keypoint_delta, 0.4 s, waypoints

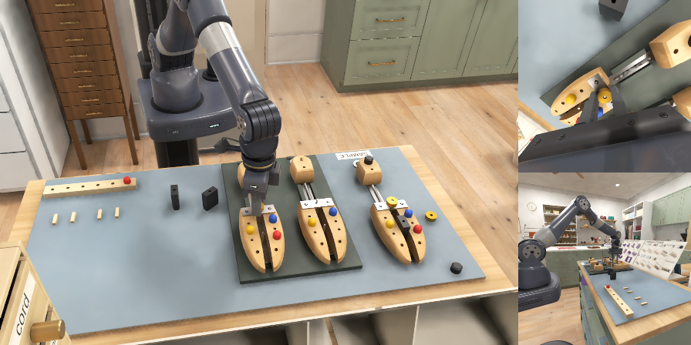R 4 688 706, 0 100 1, 14 -1 99, 25. Base. Camera 766, 1 64 77, 100 -1 0

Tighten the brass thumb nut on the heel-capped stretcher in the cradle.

R499500500499499484506500513 B500500500
